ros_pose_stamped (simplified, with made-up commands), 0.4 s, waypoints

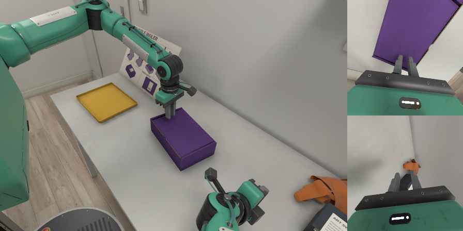R 644 -331 134, 86 9 -50, 50 5 87, 30. L 591 95 124, 2 -1 -100, -94 -34 -2, 16. Base. Camera 294 -460 660, 37 66 -65, 88 -47 2
right_pose: {position: {x: 0.6440, y: -0.3310, z: 0.1344}, orientation: {x: 0.580, y: 0.643, z: 0.372, w: 0.334}}
right_gripper: {position: 0.0298}
left_pose: {position: {x: 0.5906, y: 0.0946, z: 0.1237}, orientation: {x: -0.819, y: 0.573, z: -0.011, w: 0.002}}
left_gripper: {position: 0.0157}
base: {forward: 0.0000, left: 0.0000, turn_left: 0.000}

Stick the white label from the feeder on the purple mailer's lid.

right_pose: {position: {x: 0.6783, y: -0.4347, z: 0.1160}, orientation: {x: 0.598, y: 0.630, z: 0.332, w: 0.368}}
left_pose: {position: {x: 0.6336, y: 0.1430, z: 0.1320}, orientation: {x: -0.894, y: 0.447, z: -0.019, w: 0.010}}
base: {forward: 0.0001, left: 0.0000, turn_left: 0.000}
